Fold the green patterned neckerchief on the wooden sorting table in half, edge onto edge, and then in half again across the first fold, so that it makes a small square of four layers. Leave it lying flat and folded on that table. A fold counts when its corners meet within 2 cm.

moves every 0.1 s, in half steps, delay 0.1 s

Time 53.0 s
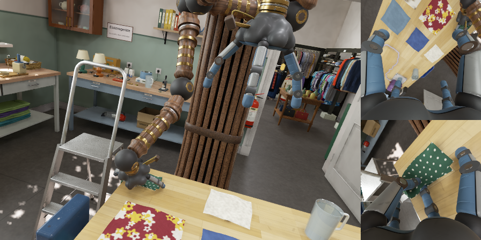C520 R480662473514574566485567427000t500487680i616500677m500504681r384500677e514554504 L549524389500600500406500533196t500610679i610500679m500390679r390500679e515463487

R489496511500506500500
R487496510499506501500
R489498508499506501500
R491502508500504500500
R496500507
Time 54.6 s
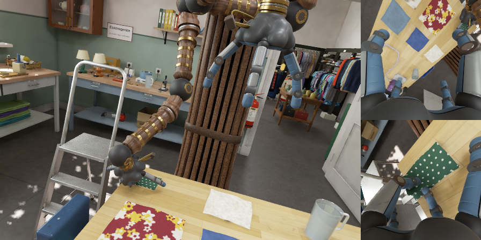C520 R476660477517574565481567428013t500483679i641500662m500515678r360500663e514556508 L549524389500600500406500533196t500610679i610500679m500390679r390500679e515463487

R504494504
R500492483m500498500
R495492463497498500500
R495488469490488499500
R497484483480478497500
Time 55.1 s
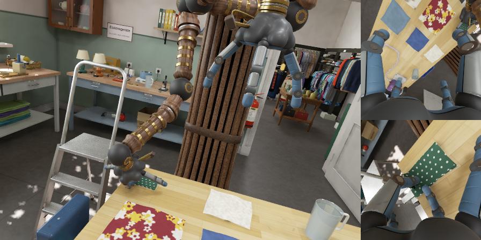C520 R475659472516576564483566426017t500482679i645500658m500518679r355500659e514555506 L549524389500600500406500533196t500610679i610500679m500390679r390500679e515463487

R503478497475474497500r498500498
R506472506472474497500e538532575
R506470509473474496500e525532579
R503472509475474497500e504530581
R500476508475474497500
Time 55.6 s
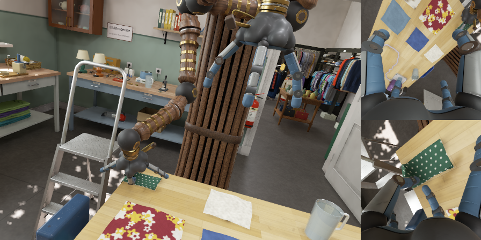C520 R475653470505589546505546411016t500482679i645500658m500518679r356500659e521565529 L550524389500600500406500533196t500610679i610500679m500390679r390500679e515463487

R499478510476474496500
R497480511477478494500
R496482510480482494500
R494482511482482496500
R494480514480480497500e406502579
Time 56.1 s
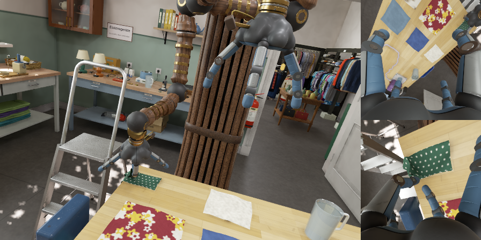C520 R474647471499596527526526407016t500482679i645500658m500518679r356500659e504570554 L549524389500600500406500533196t500610679i610500679m500390679r390500679e515463487

R493482518479478496500e412496579
R490482521476478493500
R489480520476476493500
R489484520480480494500
R491488517484486496500
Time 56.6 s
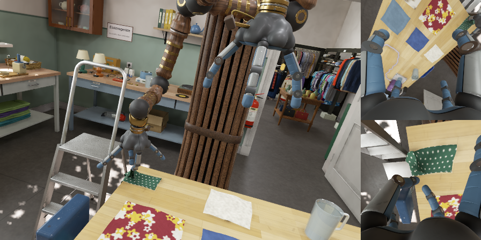C520 R471642474498600506547506412016t500482679i645500658m500518679r356500659e481567576 L549524389500600500406500533196t500610679i610500679m500390679r390500679e515463487

R496492510490492496500
hold
hold
R504500501
Rt500499499m500502500
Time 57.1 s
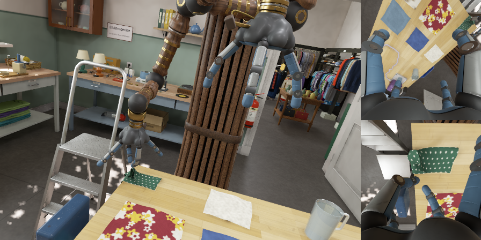C520 R470641476500600500552500414016t500482679i645500658m500518679r356500659e478565580 L549524388500600500406500533196t500610679i610500679m500390679r390500679e516463487

R506500503499496501500t500493499m500507500
R510504504499490501500t500488500m500513500
R520508506500482500500t500484500m500517500
R527512504500474500500t500487500m500514500
R531516506500468500500t500492500
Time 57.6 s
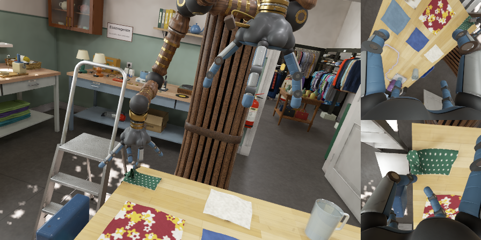C520 R473643476500600500560500420043t500468679i645500658m500531678r356500659e476564581 L549524389500600500406500533196t500610679i610500679m500390679r390500679e516463487

R535518507500464500500
R537518506500462500500
R534518506500462500500e476492493
R532520507500464500500
R531522506500464500500
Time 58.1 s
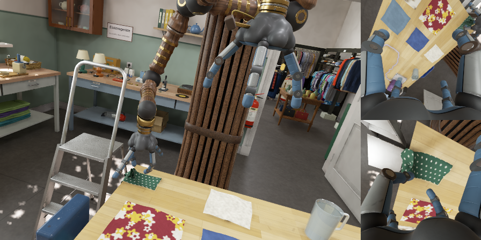C520 R481648477500600500584500446055t500463679i645500658m500537678r356500659e470562580 L549524389500600500406500533196t500610679i610500679m500390679r390500679e516463487

R525524506500462500500
R523526506500464500500
R521532504499472499500
R518540504499482499500
R511538503500492500500
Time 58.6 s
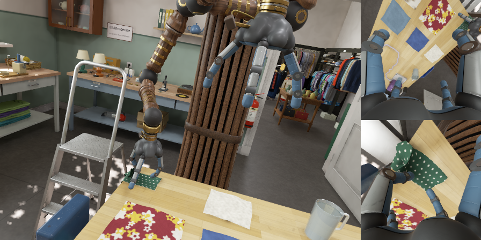C520 R487657479500600500597500474055t500463679i645500658m500537678r356500659e468562578 L549524389500600500406500533196t500610679i610500679m500390679r390500679e516463487

R507530501
R504524501
R504520501
R507512501
R513502499
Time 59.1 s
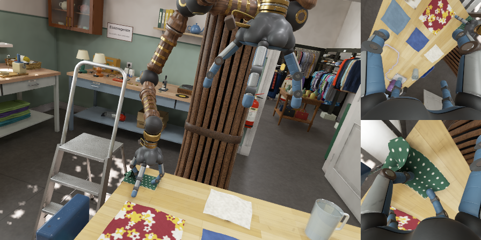C520 R488664479500600500597500476054t500463679i645500658m500537678r356500659e470563576 L549524389500600500406500533196t500610679i610500679m500390679r390500679e516463487

R521502496t500501500m500499500r498500498
R528502495t500505499i495500504m500495499r501500501e507504487
R530502496t500505498i492500506r505500504
R524502496i492500506r507500506
R516500499t500502500i493500505
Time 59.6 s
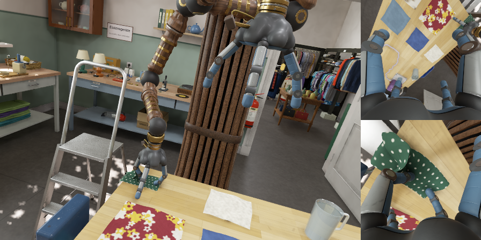C520 R493665477500600500597500476045t500466677i640500662m500531677r359500662e471564574 L549524389500600500406500533196t500610679i610500679m500390679r390500679e516463487

Rt500500501i495500504m500502501r504500503
Rt500499501m500504501r500500499
R501500501i499500501m500503502r497500498
Ri502500499r498500498
Ri504500497m500502501r499500499
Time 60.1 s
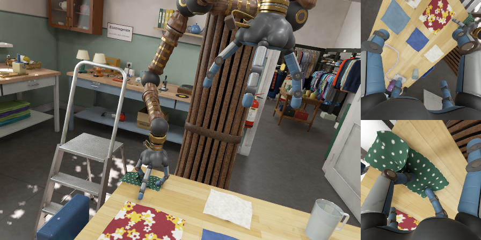C520 R495665477500600500597500476045t500467678i634500666m500532677r362500664e472564574 L549524389500600500406500533196t500610679i610500679m500390679r390500679e515463487

Rt500499501i505500497m500503501r499500499
Ri505500497r497500498
R503500503500504503500i504500497r496500497
R504500504501512507500i503500497
R506498506501516510500i503500497r498500498
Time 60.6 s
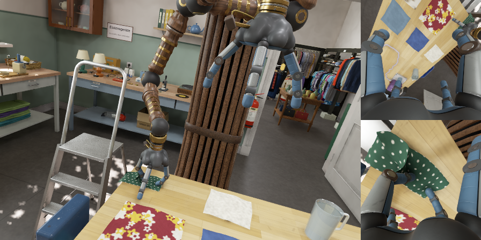C520 R495664477498600501596502472046t500466678i640500663m500532677r359500662e473564574 L549524389500600500406500533196t500610679i610500679m500390679r390500679e516463487

R506498506501518513500
hold
R503500503501506504500i505500495r499500499
R501500501r499500499
hold
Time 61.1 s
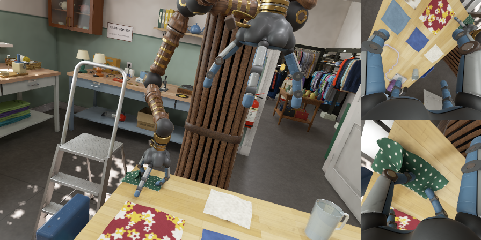C520 R495664478493600502593507464046t500466679i639500663m500532677r357500660e475565574 L549524389500600500406500533196t500610679i610500679m500390679r390500679e516463487

hold
Rt500489500
Rt500481504
Rt500480504
Rt500480503
Rt500479502
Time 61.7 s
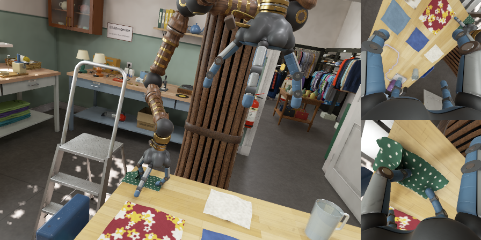C520 R495664478493600502593508464066t500447682i639500664m500532677r357500659e475565574 L549524389500600500406500533196t500610679i610500679m500390679r390500679e516463487

Rt500479501
Rt500479500
Rt500479498
Rt500479497
Rt500479496
